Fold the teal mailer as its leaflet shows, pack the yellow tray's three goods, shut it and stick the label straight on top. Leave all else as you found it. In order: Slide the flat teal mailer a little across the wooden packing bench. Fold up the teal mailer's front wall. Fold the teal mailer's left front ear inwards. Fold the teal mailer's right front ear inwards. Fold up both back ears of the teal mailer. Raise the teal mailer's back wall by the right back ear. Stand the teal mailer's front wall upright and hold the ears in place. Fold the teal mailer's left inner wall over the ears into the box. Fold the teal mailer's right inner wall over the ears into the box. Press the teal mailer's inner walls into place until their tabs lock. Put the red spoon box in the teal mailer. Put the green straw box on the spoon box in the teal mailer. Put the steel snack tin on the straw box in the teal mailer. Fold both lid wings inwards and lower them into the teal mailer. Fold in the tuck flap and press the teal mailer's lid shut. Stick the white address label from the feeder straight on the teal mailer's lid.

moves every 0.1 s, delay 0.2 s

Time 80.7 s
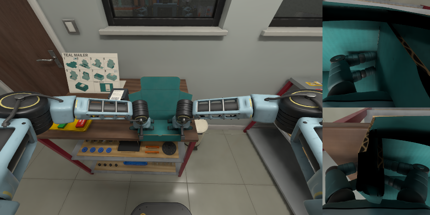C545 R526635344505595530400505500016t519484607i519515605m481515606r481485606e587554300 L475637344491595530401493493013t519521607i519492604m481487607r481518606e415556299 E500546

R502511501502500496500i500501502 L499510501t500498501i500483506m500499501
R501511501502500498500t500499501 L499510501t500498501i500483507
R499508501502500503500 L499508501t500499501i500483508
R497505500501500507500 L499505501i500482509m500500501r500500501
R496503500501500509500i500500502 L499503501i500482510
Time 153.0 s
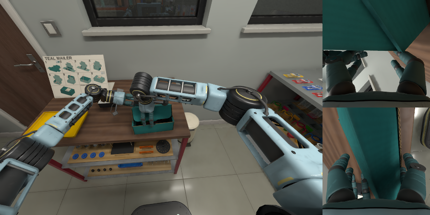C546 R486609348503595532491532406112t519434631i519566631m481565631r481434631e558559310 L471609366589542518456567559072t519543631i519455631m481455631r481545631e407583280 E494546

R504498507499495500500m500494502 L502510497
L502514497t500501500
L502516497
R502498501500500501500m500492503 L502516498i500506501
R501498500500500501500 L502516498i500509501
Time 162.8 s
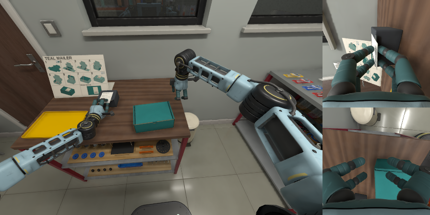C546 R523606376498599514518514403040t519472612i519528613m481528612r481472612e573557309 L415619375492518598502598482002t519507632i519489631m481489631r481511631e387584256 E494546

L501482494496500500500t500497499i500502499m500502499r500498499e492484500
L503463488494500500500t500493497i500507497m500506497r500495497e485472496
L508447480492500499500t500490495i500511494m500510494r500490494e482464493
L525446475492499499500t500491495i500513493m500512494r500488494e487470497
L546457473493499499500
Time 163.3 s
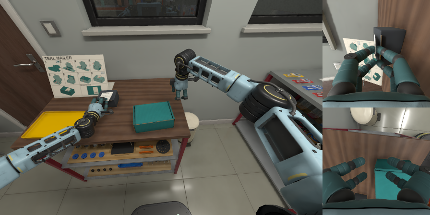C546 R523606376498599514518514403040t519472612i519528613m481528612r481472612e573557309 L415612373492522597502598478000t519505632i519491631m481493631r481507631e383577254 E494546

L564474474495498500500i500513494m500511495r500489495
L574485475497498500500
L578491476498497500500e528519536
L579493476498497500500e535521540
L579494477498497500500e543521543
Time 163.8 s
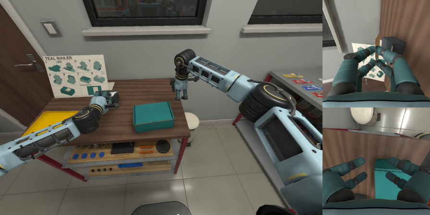C546 R523606376498599514518514403040t519472612i519528613m481528612r481472612e573557309 L435599364490529595503596471000t519504631i519492631m481494630r481506630e386576261 E494546

L579494477498497500500e550522543
L579494477498497500500e557521542
L579494477e563518539
L579494477498498500500e568515536
L577495477498498500500e570512530
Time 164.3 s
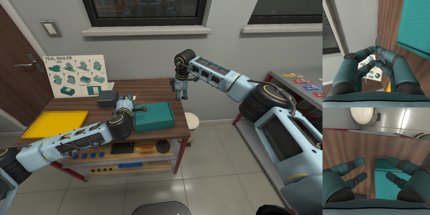C546 R523606376498599514518514403040t519472612i519528613m481528612r481472612e573557309 L466597356486532594505595468000t519504631i519492631m481494630r481506630e405585277 E494546

L566495479498498500500e564508523
L553496483499498500500e552504515
L533497489
hold
hold
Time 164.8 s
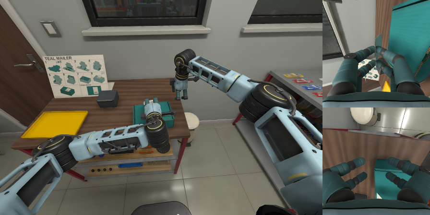C546 R523606376498599514518514403040t519472612i519528613m481528612r481472612e573557309 L492595348483534592506594466000t519504631i519492631m481494630r481506630e428588287 E494546

hold
hold
hold
R492500498 L500509499499500499500
R483501497 L500518499498500499500
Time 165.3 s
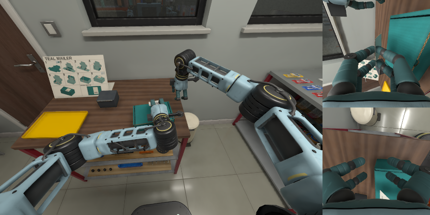C546 R523606376498599514518514403040t519472612i519528613m481528612r481472612e573557309 L495595347483534592506594466000t519504631i519492631m481494630r481506630e430588287 E494546

R470502496501499500500 L499526499494500499500
R460503495 L499527499491500498500
R453503494502500500500 L499524500487500497500
R451504493502500501500 L499520500484500497500
R450504493 L499516499482500497500
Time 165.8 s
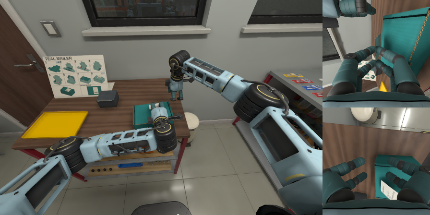C546 R514607375497599514518515403040t519472612i519528613m481528612r481472612e565557310 L495603347483540590507592461000t519504631i519492631m481494630r481506630e430591285 E494546

R451505493502500501500 L500512499482500497500e503499502
R455511493 L500509499483500497500
R462517493 L500507500486500497500
R474522494 L500504500490500498500
R486523496
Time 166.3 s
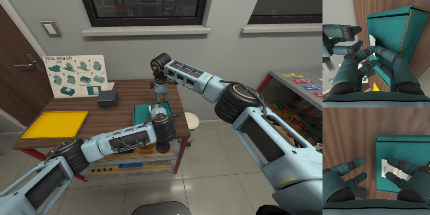C546 R495610373497599516518517403040t519472612i519528613m481528612r481472612e550558309 L495609347485560578511580441000t519504631i519492631m481494630r481506630e431591285 E494546

R495521497501500500500 L500500499
R499517498
hold
R501506499
hold
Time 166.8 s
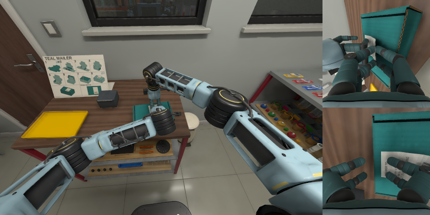C546 R490617372497598517518517403039t519472612i519527612m481528612r481472612e546561309 L495610348486566574512575435000t519504631i519492631m481494630r481506630e431591285 E494546

hold
Ri500502502m500502502
Ri500503503
Rm500503503 Lt500496498i500507497m500505498r500495498
Lt500499500i500499500m500501500r500501500
Ri500504503m500504503 Lt500502500i500498500m500498500r500502500
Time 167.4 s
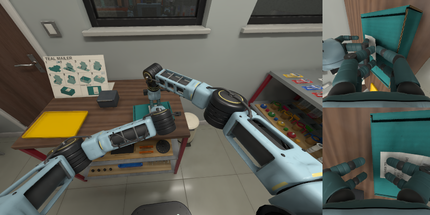C545 R490618372497599517518517403038t519472612i519527611m481527611r481472612e546561309 L495610348486566574512575436000t519504631i519492631m481494630r481506630e432591286 E494546

Ri500504503m500504503 Lt500504500i500496500m500496500r500504500
Lt500513500i500490500m500489500r500511500
Ri500504504 Lt500525499i500479500m500477500r500526500
Ri500504504m500504504 Lt500527498i500483500m500481500r500529499
Ri500504503m500504503 Lt500523497i500481501m500483501r500525498
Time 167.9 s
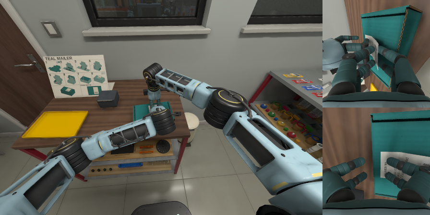C545 R490618372497599517518517403039t519472612i519527612m481527612r481472612e546561309 L495610348486566574512575436011t518514631i519487630m481487631r481513630e432591286 E494546

Lt500517498i500481502m500482502r500519498
Li500479502m500481502r500516499
Li500478502m500480502r500514500
Ri500502501m500502501 L500501500t500508501i500489503m500490503r500509501
L500500501t500499502i500500502m500501502r500497502
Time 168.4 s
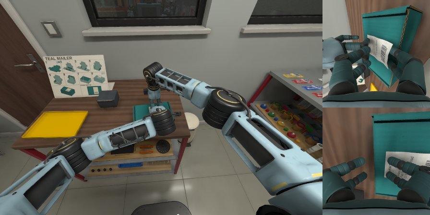C545 R490617372497599515518515403041t519472612i519529613m481529613r481472612e545561309 L495610348486565575512576436037t518533629i519479628m481479628r481533629e432591286 E494546

L500499501t500494502i500507500m500507500r500490501
Ri500502501m500502501 Lt500493501i500504500m500504500r500488500
L500498502t500499501i500488502m500488502r500500501
L500497500i500485502
Ri500503502 L500496501i500483502m500484502
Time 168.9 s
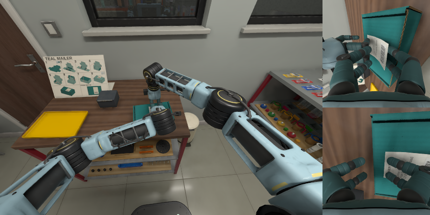C545 R490617372497599516518516403040t519472612i519528612m481528612r481472612e546561309 L495609348486566574512576436028t518527630i519483629m481483629r481524630e432591286 E494546

L499496502i500483502m500484502
L499497503i500484502m500485502
Rm500503502 L499498502i500489501m500489501
hold
Li500497501
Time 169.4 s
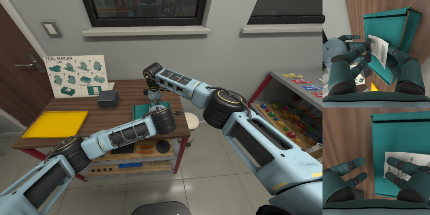C545 R490618372497599516518516403039t519472612i519528612m481528612r481472612e545561309 L495608348486565574512576436048t518530631i519466631m481467631r481529631e432591287 E494546

Ri500504502 L500500501i500500501m500499500
Rm500504502 Lt500499500i500499500m500499500r500498500
Lt500493499i500510499m500510499r500490498
Lt501500500i500504500m500504500r500501500
Lt500502500i500505500m500505500
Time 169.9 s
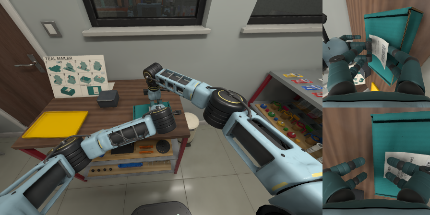C545 R490618372497599516518516403040t519472612i519528612m481528612r481472612e546561309 L495607348486565574512576436050t518529631i519463631m481463631r481529631e432591287 E494546

Li500503500m500502500
Ri500504503 Li500504500m500503500
Li500504500
Li500504500
Rm500504503 L500500496i500504500m500502500
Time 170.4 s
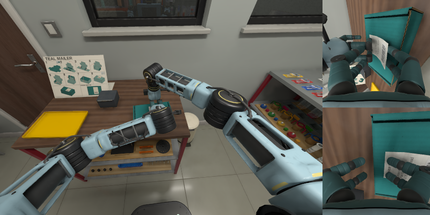C545 R490618372497599517518517403040t519472612i519528612m481528612r481472612e546561309 L495607348486565574512576436045t518530631i519468631m481469631r481530631e432591287 E494546

L501500490
Ri500505503 L503499480m500501500
Rm500504503 L504498470i500499500m500499500
R500501499 L489491462
R501496497 L467482460499500500500e469502491
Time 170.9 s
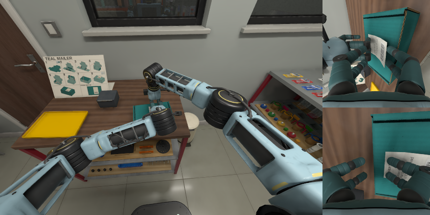C545 R490617372497599516518517403040t519472612i519528612m481528612r481472612e546561309 L495607344486565574512576436042t518530631i519472631m481471631r481530631e432592286 E494546

R502493486495500499500 L442479472498500500500i500499500e448497486
R505493472488500498500m500504502 L426481488496500499500e435492479
R508495453485500497500i500501500m500501500 L417485503495499499500e429488471
R511500439487500498500i500498498m500498498 L413487512494499499500
R512506443491500498500i500497498m500497498 L412488516494499500500
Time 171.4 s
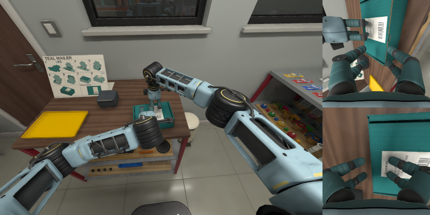C546 R491616367498599510518510402043t519472612i519531615m481531615r481472612e549560309 L479601333487568573512574434043t518530631i519471631m481470631r481530631e413591279 E494546

R510510457 L414489516494499500500
R506510476i500499499m500499499 L424490514495500500500
R503509488 L438492511
R501506499 L459494507498500500500
R500504506 L478497504
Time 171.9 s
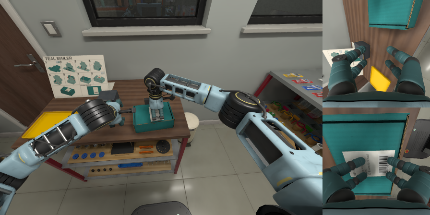C546 R494619350500600501518501402040t519472612i519528613m481528613r481472612e560564310 L446598339488573567514568428043t518530631i519470631m481470631r481530631e391584263 E494546

R499503514
R497503521r500498501
R497503524
R497502524t500497502r500497502 L501500500
R498498520r500496502
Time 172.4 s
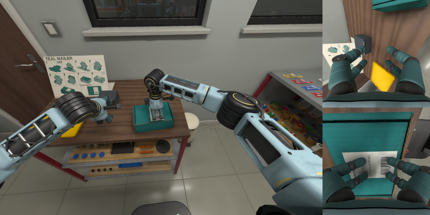C545 R494619355500600500518500402038t519474611i519528612m481528612r481474611e555564310 L438597341488574566514567427043t518530631i519470631m481470631r481530631e388582261 E494546

R499492515t500496502r500496503
R503475507t500496502r500496503
R509456499
R526452495t500500499r500500499
R546461495t500501499r500501499
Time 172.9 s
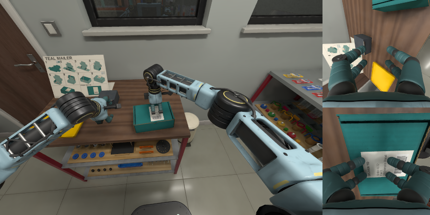C546 R493616360500600500518500402041t519471613i519528612m481528612r481471614e551560309 L438597340488574566514567427043t518530631i519470631m481470631r481530631e388582260 E494546

R562475497
R570483499
R565488499
R554491499
R536494499
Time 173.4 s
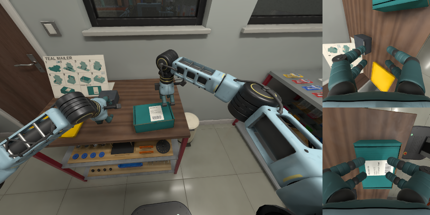C546 R512603360500600501518501402040t519472612i519528612m481528612r481471613e572556309 L438597340488574566514567427043t518530631i519470631m481470631r481530631e388582260 E494546

hold
hold
hold
R501499499500500500500
hold
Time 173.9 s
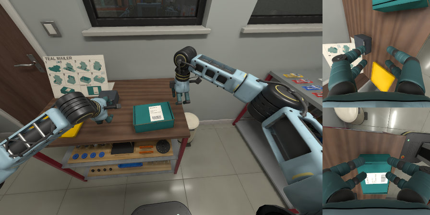C546 R523601360500600500518500402040t519472612i519528612m481528612r481471613e578556308 L438597340488574566514567427043t518530631i519470631m481470631r481530631e388582260 E494546

hold
hold
hold
hold
hold
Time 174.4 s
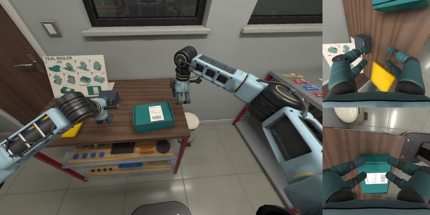C546 R523601360500600500518500402040t519472612i519528612m481528612r481471613e578556308 L438597340488574566514567427043t518530631i519470631m481470631r481530631e388582260 E494546

hold
hold
hold
hold
hold
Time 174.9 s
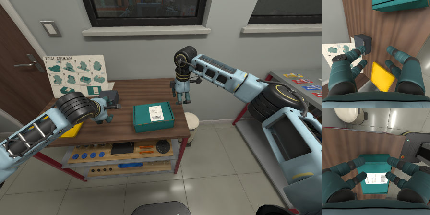C546 R523601360500600500518500402040t519472612i519528612m481528612r481471613e578556308 L438597340488574566514567427043t518530631i519470631m481470631r481530631e388582260 E494546

done
